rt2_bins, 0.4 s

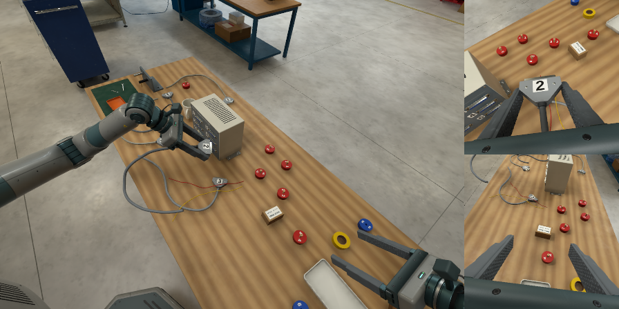R 629 -484 297, 27 74 -62, 94 -35 0, 100. L 692 48 261, 43 -50 -75, -76 -65 0, 69. Camera 300 -311 878, 54 33 -77, 56 -83 4

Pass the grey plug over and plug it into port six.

0 128 128 128 128 128 128 56 147 187 126 127 128 175 137
